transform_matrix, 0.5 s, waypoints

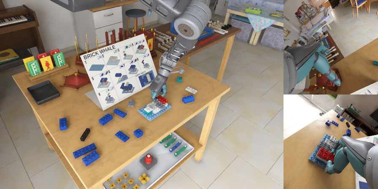R 214 -347 33, 9 -5 -99, -100 -1 -9, 17, tips 17 23 107, 17 65 108, 6 45 65, -10 42 58. L 457 -51 378, 0 0 -100, -100 0 0, 96, tips 15 12 123, 21 -106 124, 4 -106 125, -13 -107 122. Base. Camera -417 -931 747, 51 59 -62, 76 -65 0
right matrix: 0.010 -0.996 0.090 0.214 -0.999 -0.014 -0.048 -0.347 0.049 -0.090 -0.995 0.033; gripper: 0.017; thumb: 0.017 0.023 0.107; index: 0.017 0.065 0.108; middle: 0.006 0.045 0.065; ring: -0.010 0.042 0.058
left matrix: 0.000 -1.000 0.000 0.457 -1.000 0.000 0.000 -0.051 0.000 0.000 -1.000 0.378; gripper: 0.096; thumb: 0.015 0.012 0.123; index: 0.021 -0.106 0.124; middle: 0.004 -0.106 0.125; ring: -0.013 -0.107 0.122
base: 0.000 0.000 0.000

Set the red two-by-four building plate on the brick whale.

right matrix: 0.009 -0.995 0.098 0.210 -0.999 -0.013 -0.044 -0.348 0.045 -0.098 -0.994 0.026; gripper: 0.002; thumb: 0.015 0.025 0.105; index: 0.018 0.061 0.106
base: -0.001 0.000 0.000
